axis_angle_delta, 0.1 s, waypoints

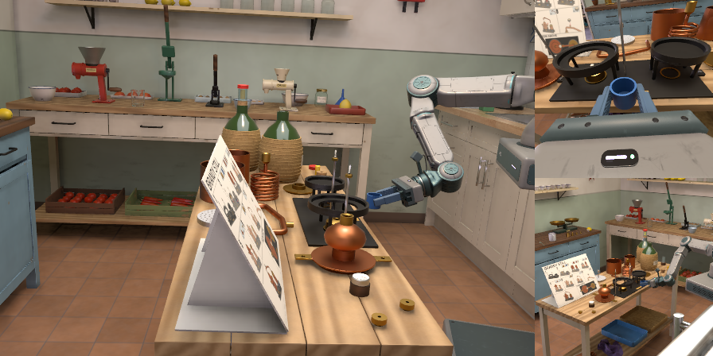R 547 263 828, 89 33 -31, 35 -94 -1, 41. Base. Camera 536 1678 1231, 22 -94 -25, -97 -24 5

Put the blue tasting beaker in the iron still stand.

position: 1.7 -3.3 -0.5; rotation: 0.03 -0.03 -1.00 3.5; gripper: 3.7
